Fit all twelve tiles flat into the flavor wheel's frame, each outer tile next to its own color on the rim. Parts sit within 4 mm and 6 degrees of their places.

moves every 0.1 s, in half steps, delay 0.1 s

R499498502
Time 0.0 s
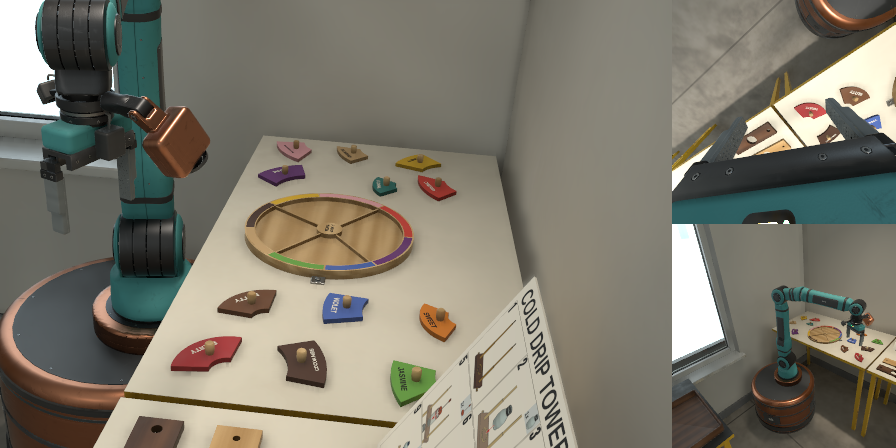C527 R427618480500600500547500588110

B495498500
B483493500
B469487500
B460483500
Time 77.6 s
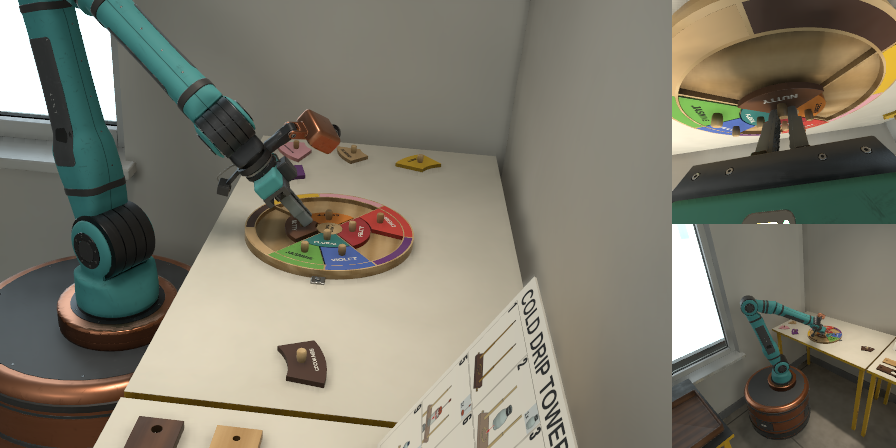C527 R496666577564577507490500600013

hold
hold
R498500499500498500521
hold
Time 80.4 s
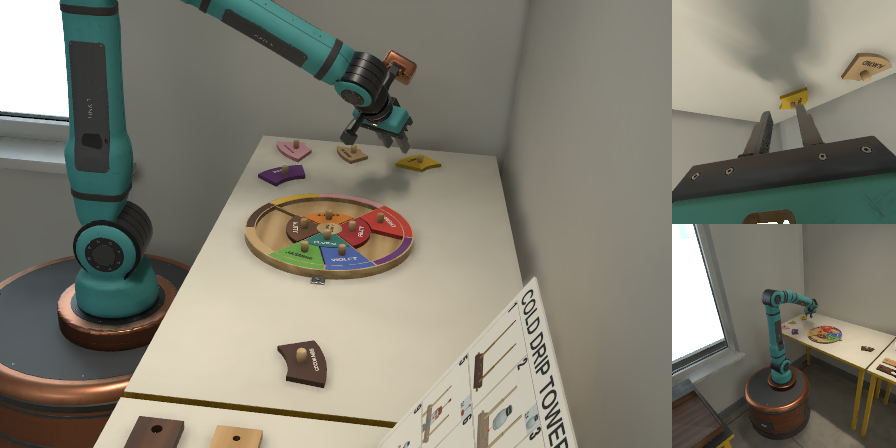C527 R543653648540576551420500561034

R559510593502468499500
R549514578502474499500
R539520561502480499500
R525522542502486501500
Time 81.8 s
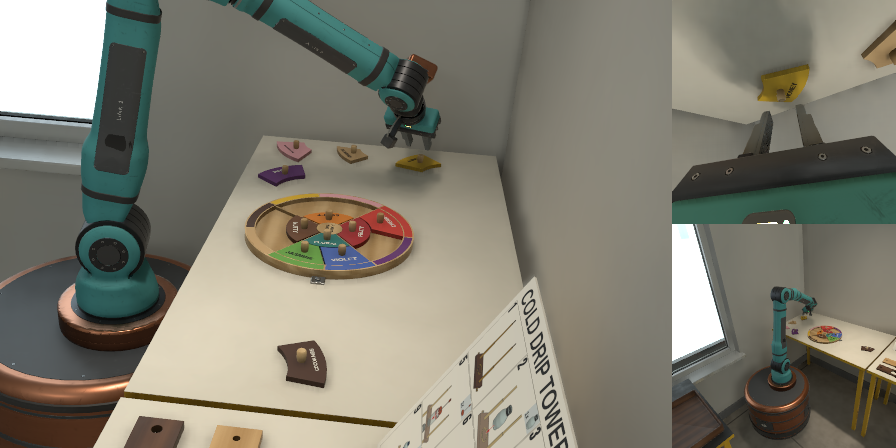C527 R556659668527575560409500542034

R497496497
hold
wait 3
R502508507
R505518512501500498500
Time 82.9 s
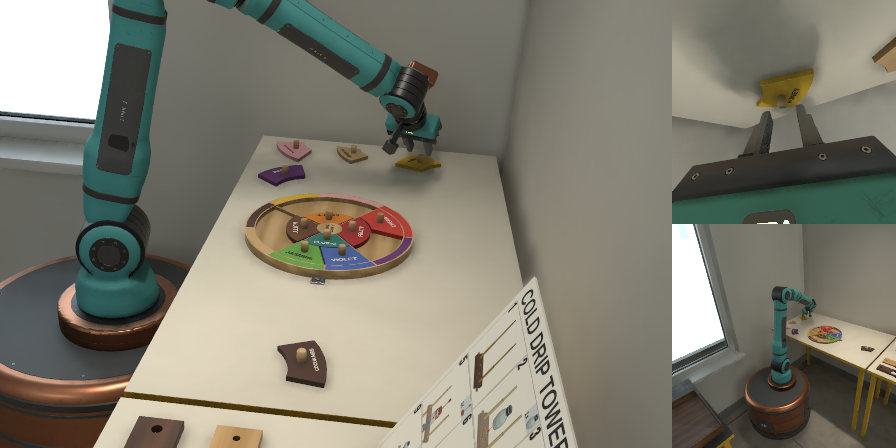C527 R557664670528575560409500542034

R504522514
R501514511
R500506506
hold
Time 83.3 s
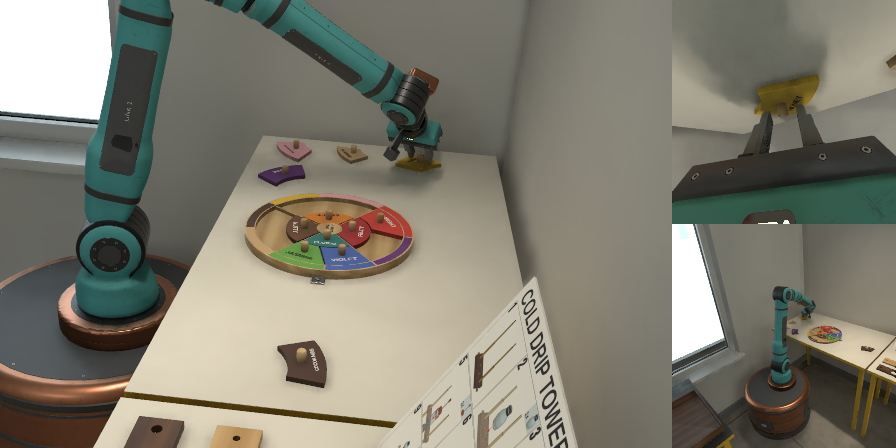C527 R558668673528575560409500542034

hold
R498496499500500500466
hold
hold
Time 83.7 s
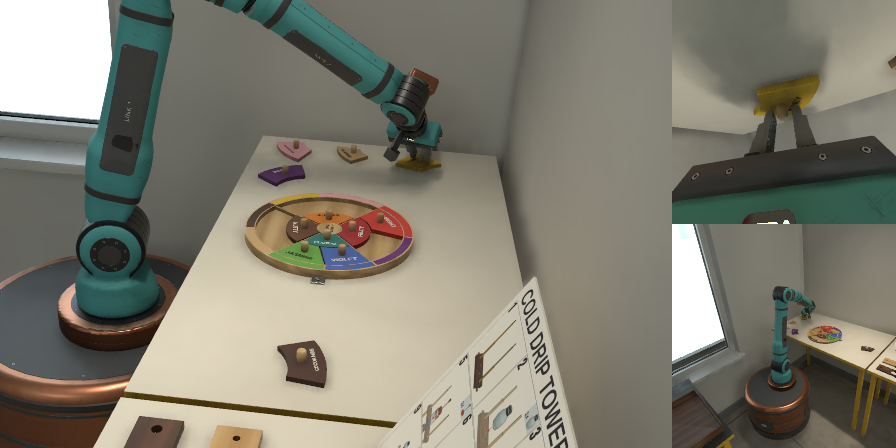C527 R558668673528575560409500542014

hold
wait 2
R498484499
R497470497
R489448489
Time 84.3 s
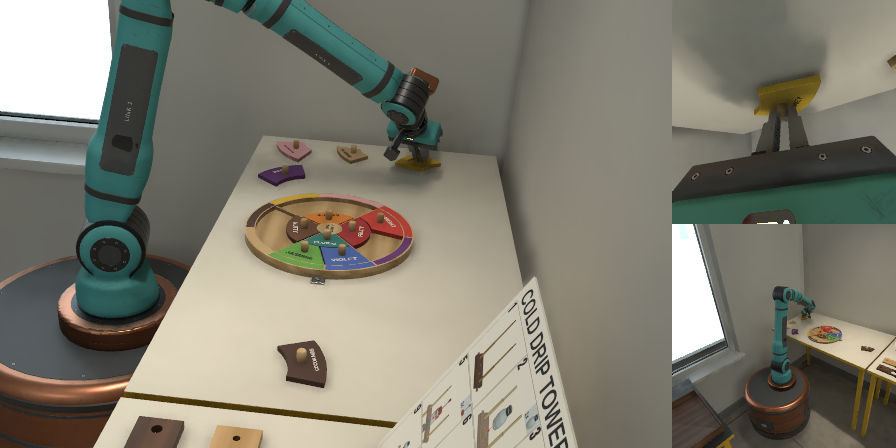C527 R558667673528575560409500542012

R478434475499502498500
R455432452499506498500
R435436428499508498500
R418452406499510496500
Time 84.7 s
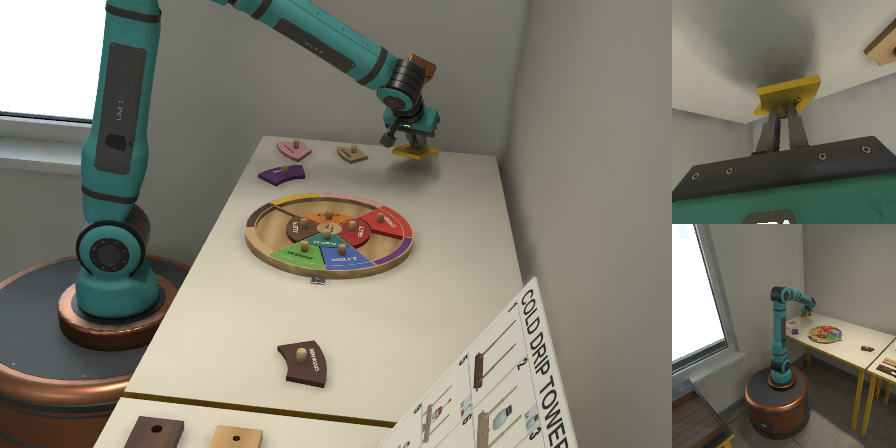C527 R554658669529575559410501543012

R410466393499510496500
R402482389499510496500
R401492387499512498500
R399498386499512498500
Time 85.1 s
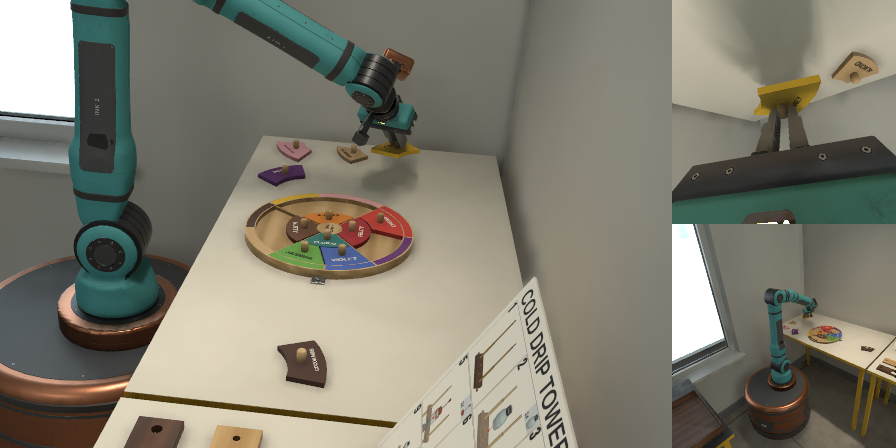C527 R541653652534574558412503548012

R399500386499512498500
R397500386499512498500
R400498384497512497500
R400498384497512497500
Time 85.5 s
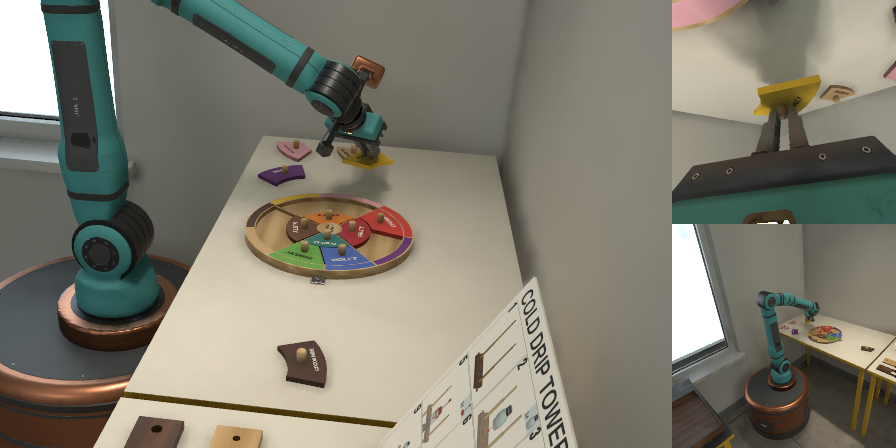C527 R525653634539574555416505554012

R400500384497512497500
R400504389497512497500
R404508392499512498500
R413512403499510498500
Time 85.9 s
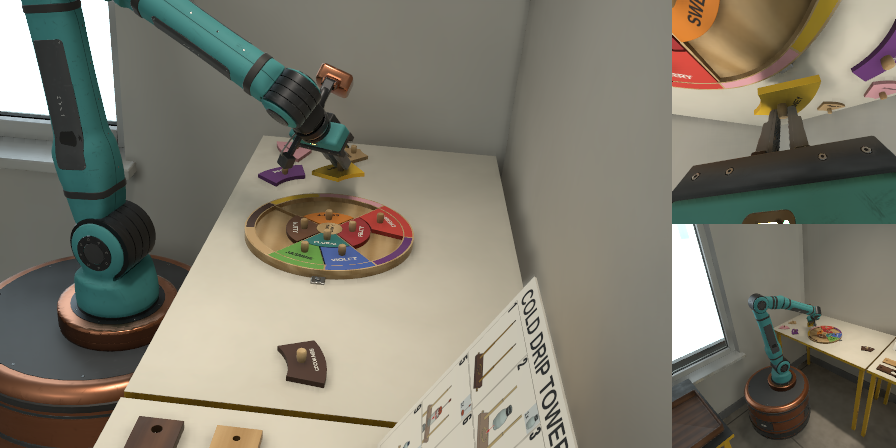C527 R510653616544573552420507559012

R424520414498508499500
R442528434498506499500
R458536451498506499500
R475536470
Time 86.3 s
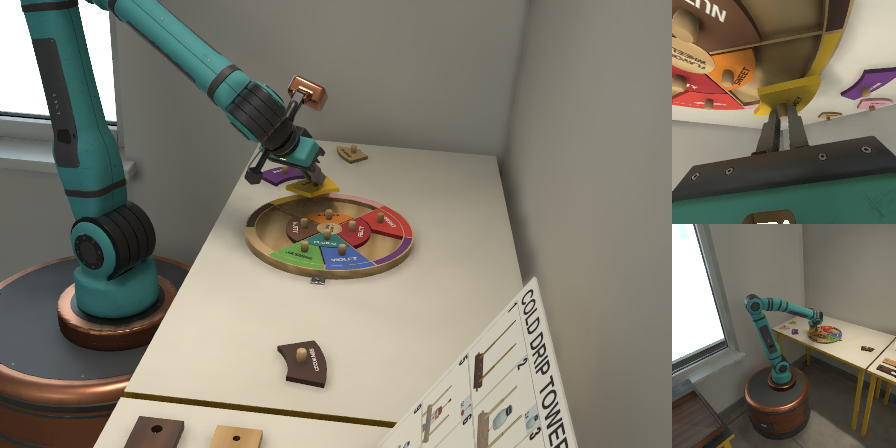C527 R498656603548573550422508562012

R487532486
hold
R496510499
R498504499
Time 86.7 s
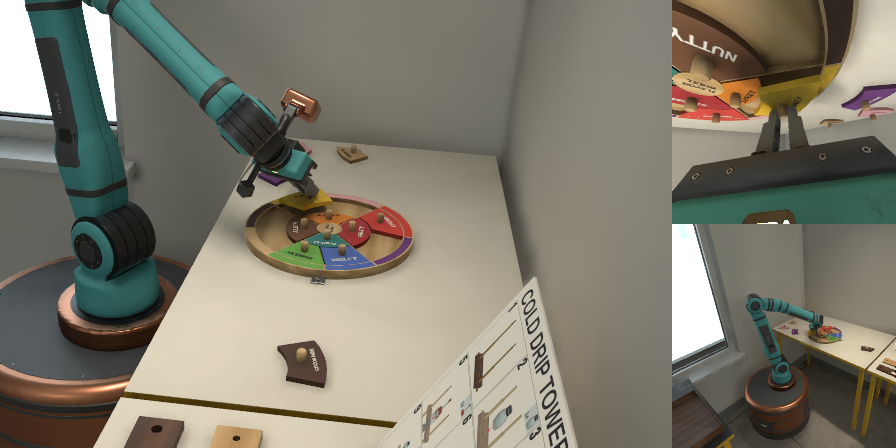C527 R496661601548573549423509563012

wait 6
R499498502
hold
hold
R499506502
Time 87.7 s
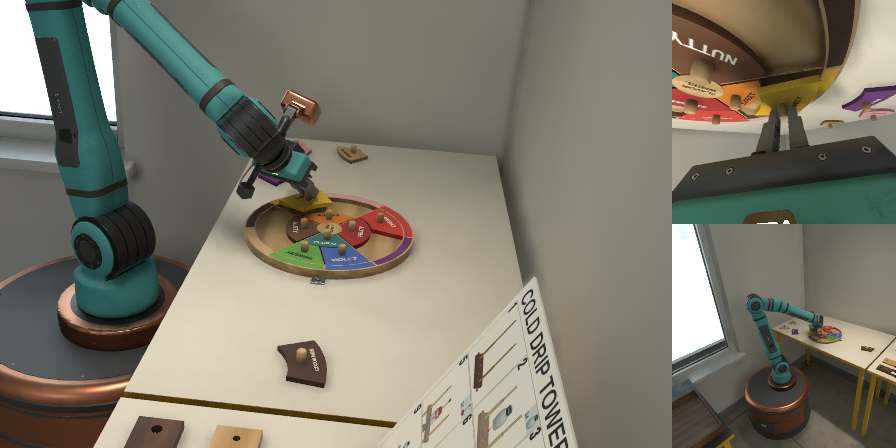C527 R496662601548573549423509563012

R497512503
R493512502
R491508504
R491506502499498502500
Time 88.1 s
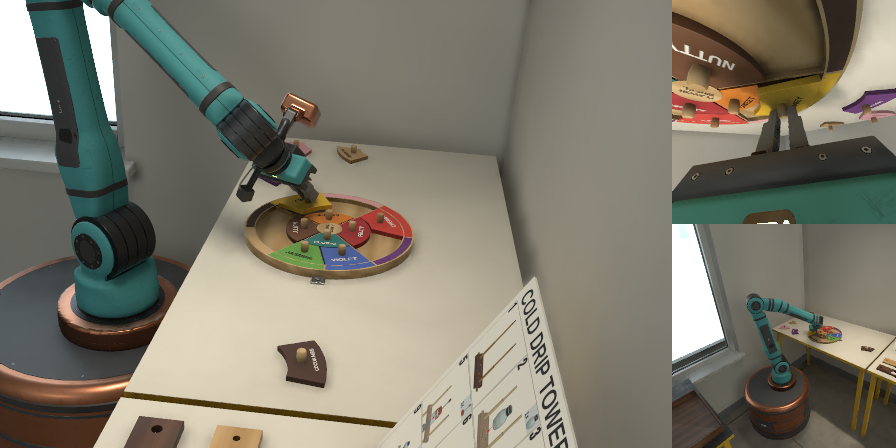C527 R496664601548573549423509563012

R496506501501498504500
R500510500502500509500
R502512501504500514500
R502510501505500512500
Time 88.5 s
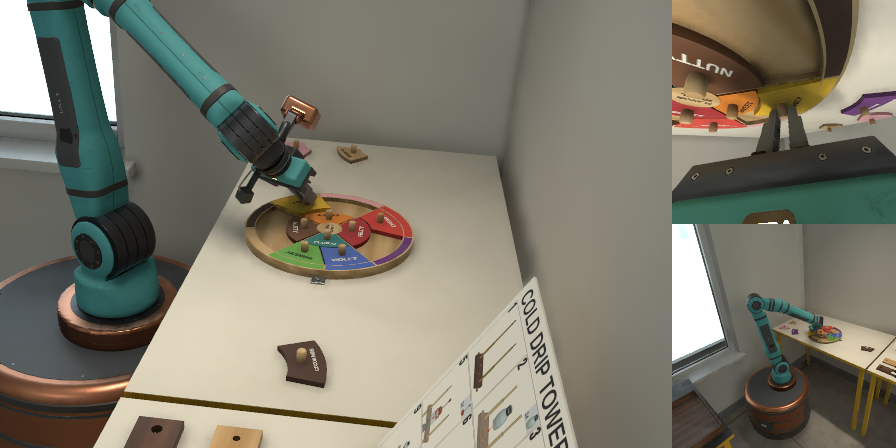C527 R495665601546574549423506563012

R500506500504500509500
hold
hold
hold
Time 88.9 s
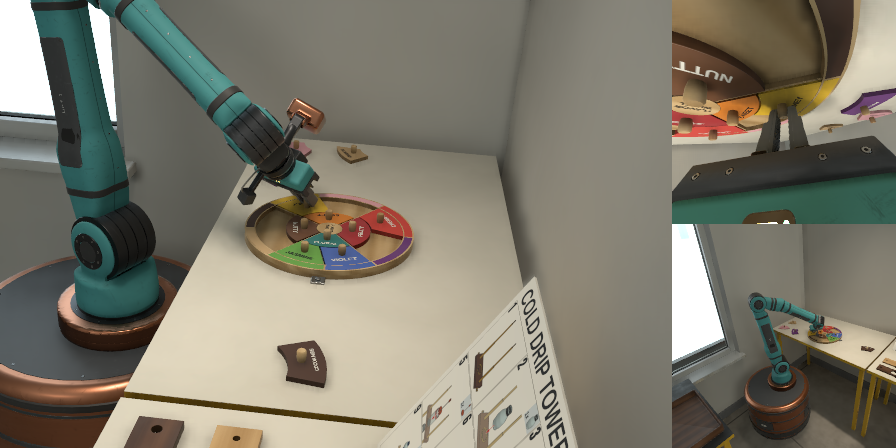C527 R496666601542575551423501563012

hold
R499500502500500500522
hold
hold
hold
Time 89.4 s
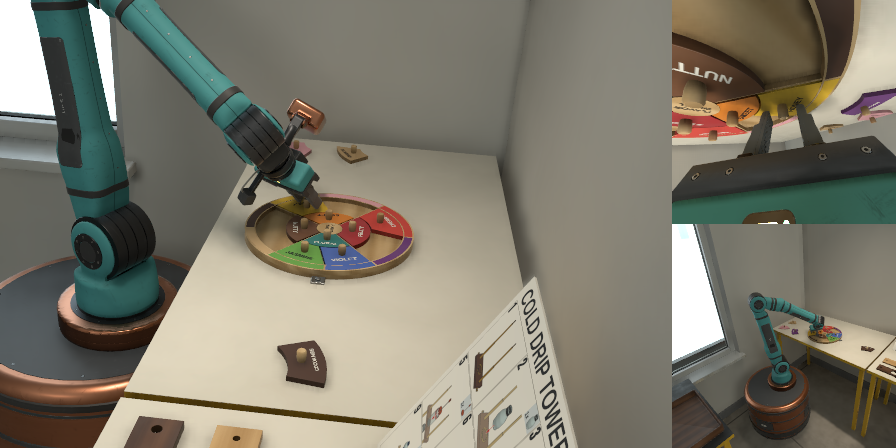C527 R496666601542575551423501563034

R498490499
R498476501
R493456509500496500500
R489436524498492499500
R477432552498484499500
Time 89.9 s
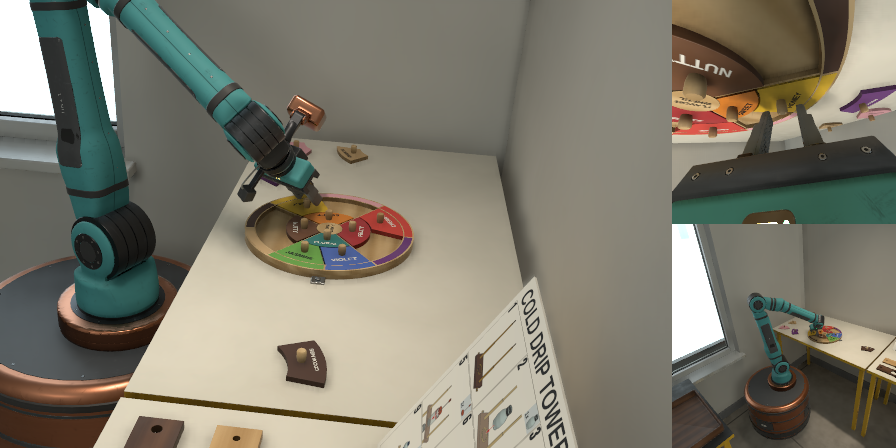C527 R496664601542575551422500563034

R465438586498474501500
R453456614499466502500
R447474628499460502500
R447488630499460502500
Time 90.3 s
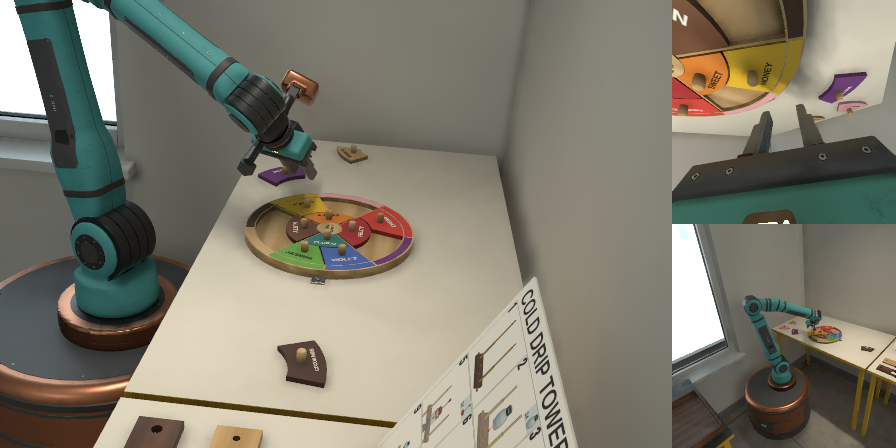C527 R491654612536576554416501554034

R449500621500462500500
R454510605500466500500
R461518587502472501500
R471522567502480501500
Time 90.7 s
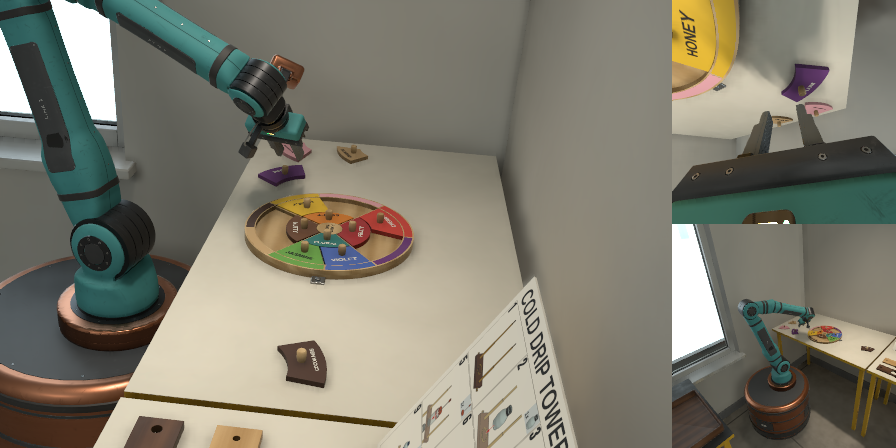C527 R484654631523577560407501535034

R481524545502486501500
R489522526
R494518513
hold
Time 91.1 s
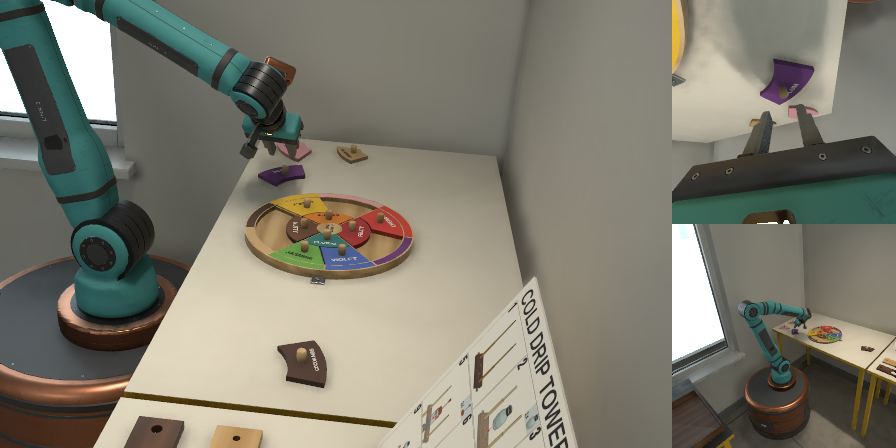C527 R480657640517576562404500527034

hold
hold
hold
R500510508
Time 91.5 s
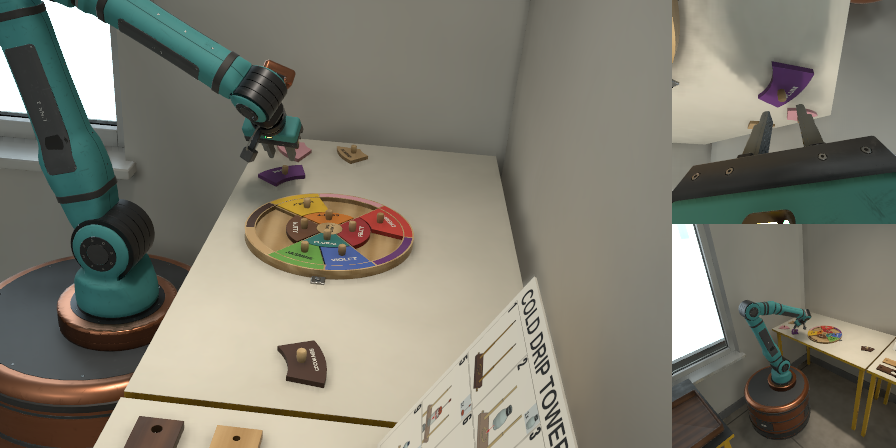C527 R480659641517576562403500526034

R502522515
R504532522
R505538526
R506536524
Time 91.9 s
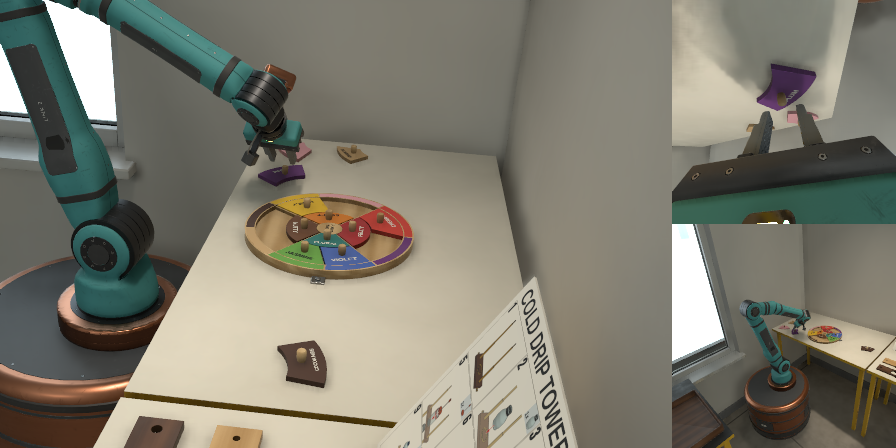C527 R480662643517576562403500526034

R504532522
R504524516
R501516513
hold
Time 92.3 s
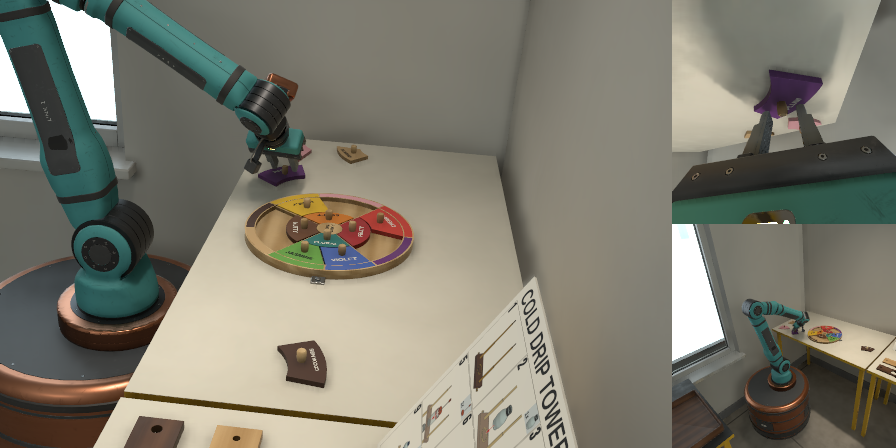C527 R481667646517576562403500526034

hold
R499500502
R500500500500500500466
hold
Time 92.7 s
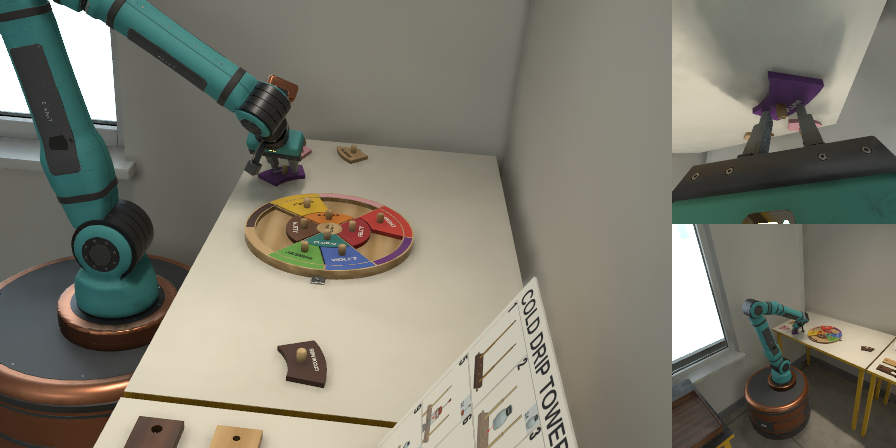C527 R482668647517576562403500526034

hold
hold
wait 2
R498486501
R498470499
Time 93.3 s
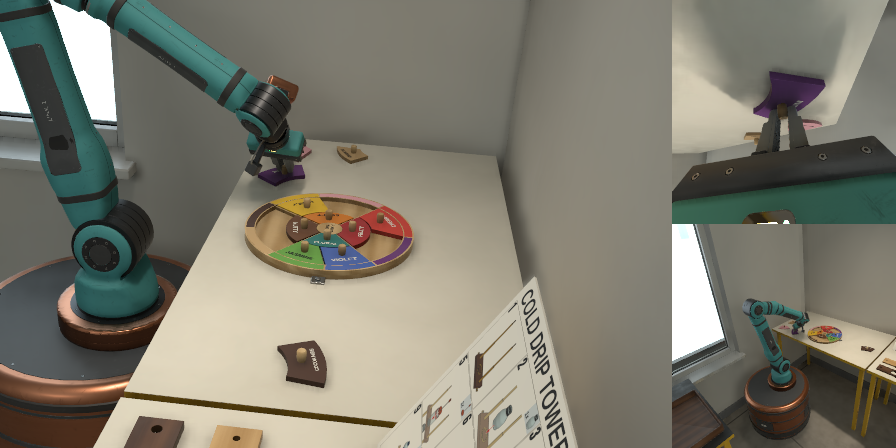C527 R482668647517576562403500526012

R502446494500504500500
R506430487500512500500
R513428477500524500500
R520436464498536499500
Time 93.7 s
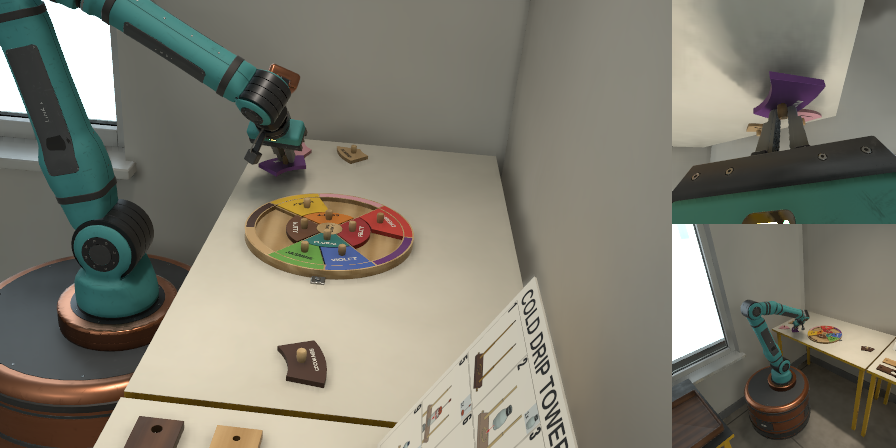C527 R482661645519576562404500529013

R527454456498544499500
R531470450498550499500
R532484447498552499500
R532492447498552499500
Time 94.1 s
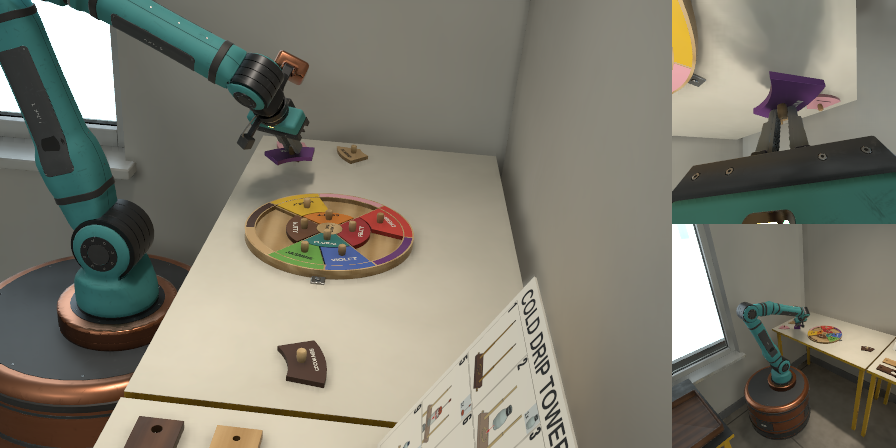C527 R487654639532577555414500551013

R532496447496552499500
R532498447496552499500
R532498445498552499500
R532498445498552499500
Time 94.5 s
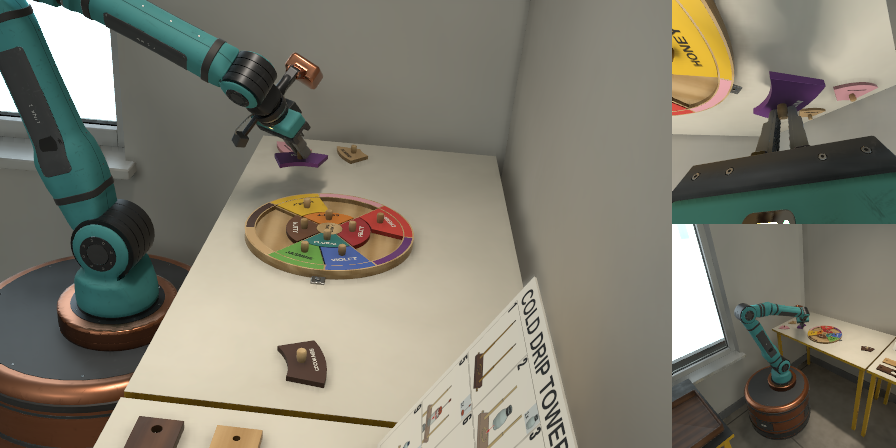C527 R492653630546578543431500573013

R532498445498552499500
R532498445498552501500
R532498445498554501500
R530498444498554501500
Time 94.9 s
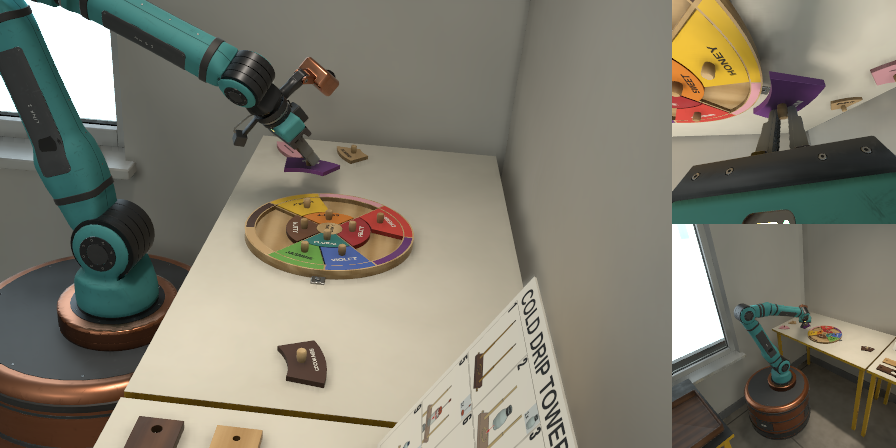C527 R497653621556578528454500589013

R530498446498552499500
R530498446498552499500
R530498446498552499500
R530498444498552501500
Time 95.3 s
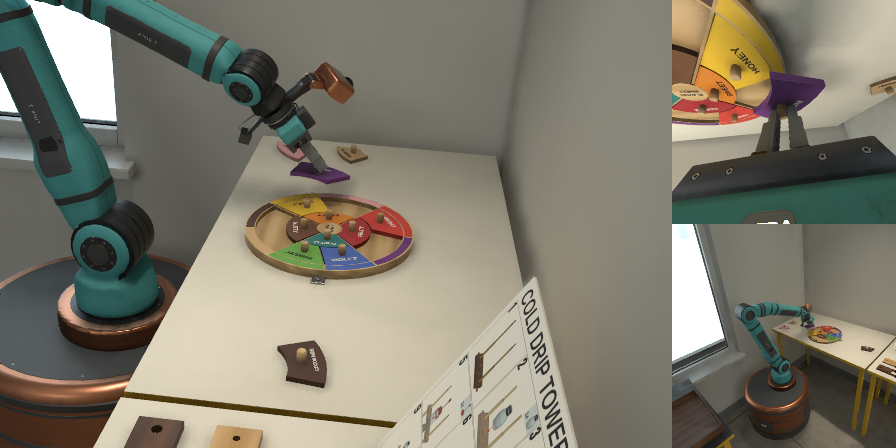C527 R502653612561579511482500598013

R530498444498552501500
R530498444498552501500
R530498444498552499500
R530498444498552499500
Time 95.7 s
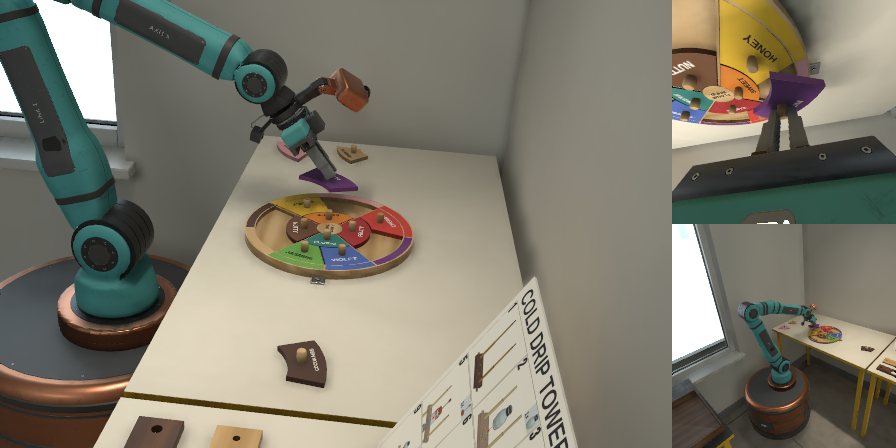C527 R507653602560580491513501599013

R530498444498554499500
R528496446498554501500
R528496446499554502500
R528496446499552502500
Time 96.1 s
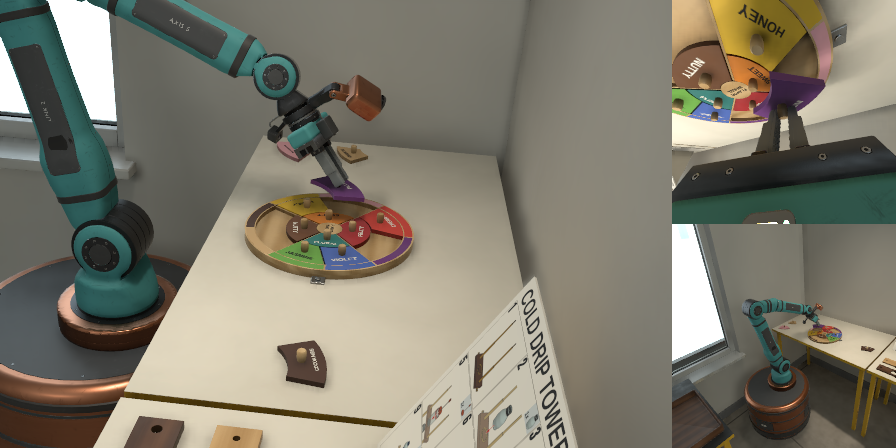C527 R512653595555580476538502593013

R528498444499552502500
R528496446500552500500
R526498445500554500500
R526498445499554502500
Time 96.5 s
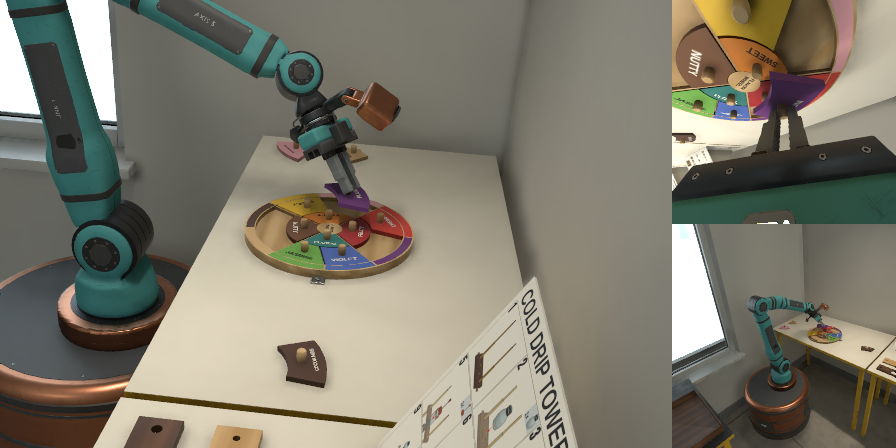C527 R517653585544581461565502576013

R526498445499552502500
R526498445499552502500
R526498445499552502500
R525498447499552502500
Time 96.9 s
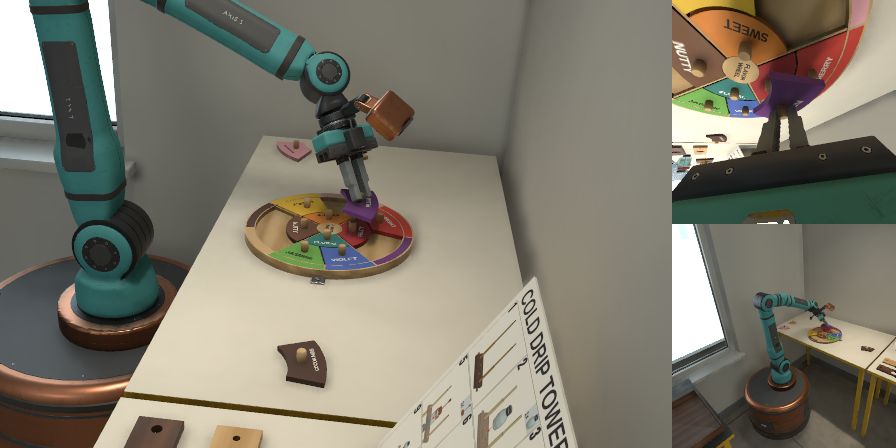C527 R521653577532581451582502558013

R525500447499552502500
R524504451499550502500
R521510454500544500500
R520516460500538500500
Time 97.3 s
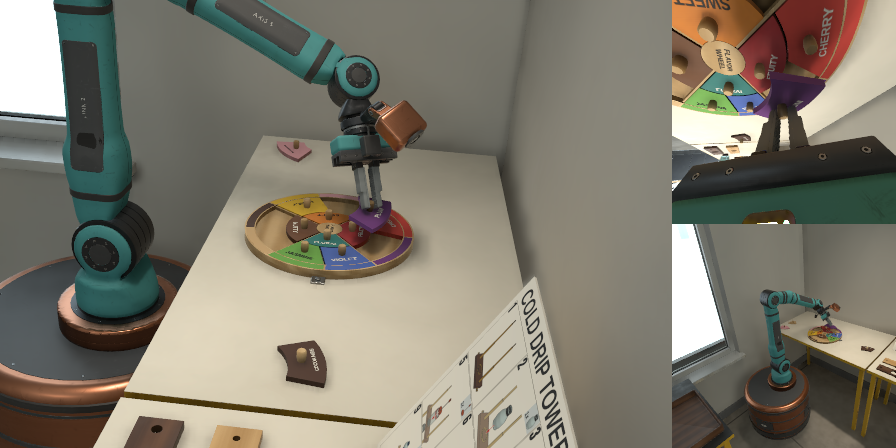C527 R525654569517582445594503533013

R513526468500532500500
R509534476500524500500
R504536485
R502532492
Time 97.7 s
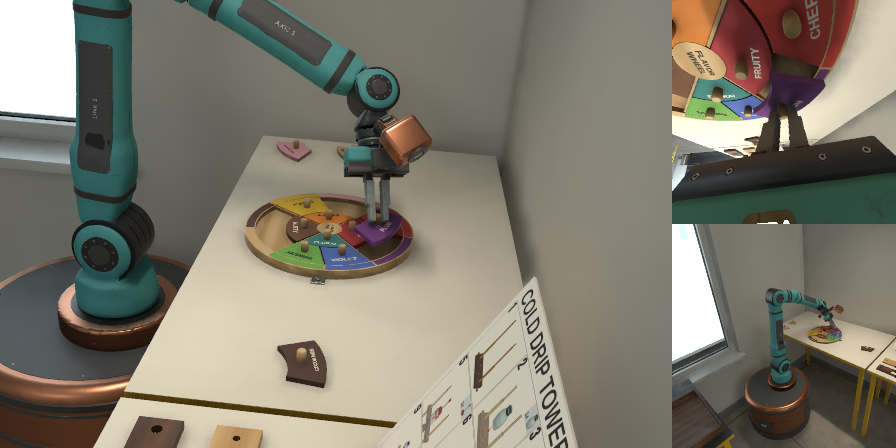C527 R527658564507582443599503516013

R501520498
R498512499
hold
hold
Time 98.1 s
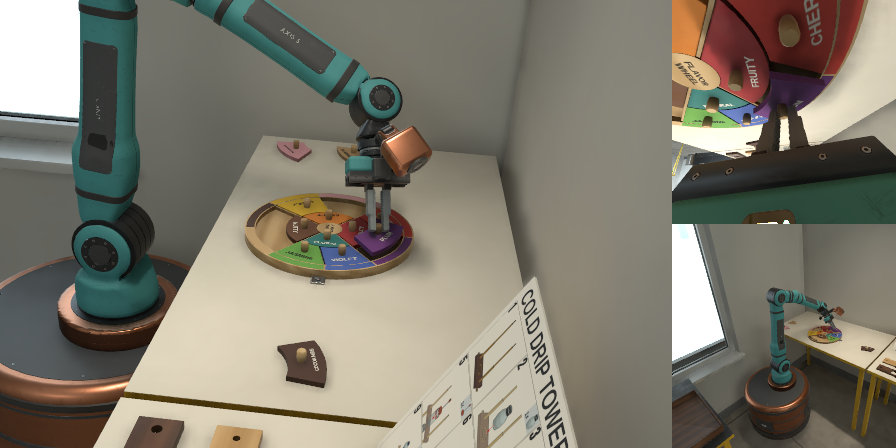C527 R527662563506582443599503515013

hold
R499498502
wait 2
R498498499500502500500
R498502499
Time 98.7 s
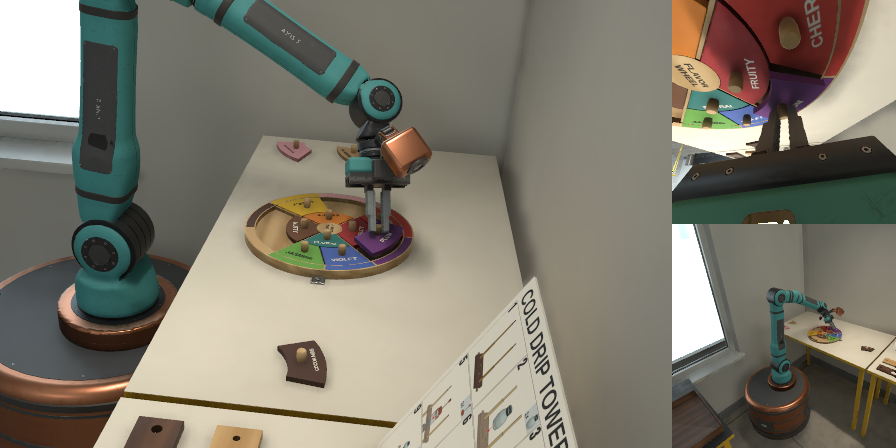C527 R528662564506582443599503515013

R498506499
R498510499500502500500
R497508495
R498504491
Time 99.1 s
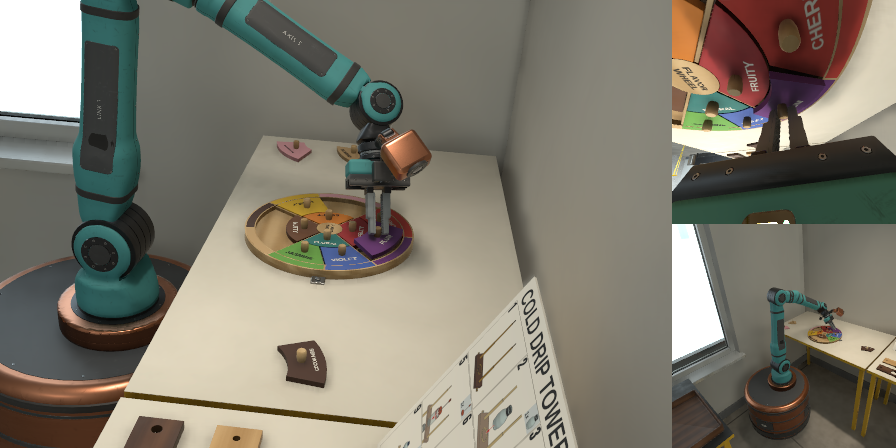C527 R528664563506582443599503514013

R498504491498500499500
R499504496496500499500
R498508499491500495500
R497508503485500494500
